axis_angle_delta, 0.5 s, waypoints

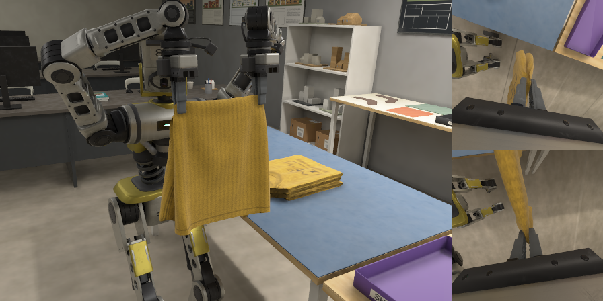R 393 -120 451, 10 0 -99, 99 0 10, 8. L 393 120 449, 10 0 -99, 99 -1 10, 8. Base. Camera 1181 -515 646, -79 53 -32, 55 83 3

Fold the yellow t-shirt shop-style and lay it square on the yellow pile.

right position: 0.0 0.0 0.0
left position: 0.0 0.1 0.0; gripper: 0.8
base: 1.9 0.2 11.3
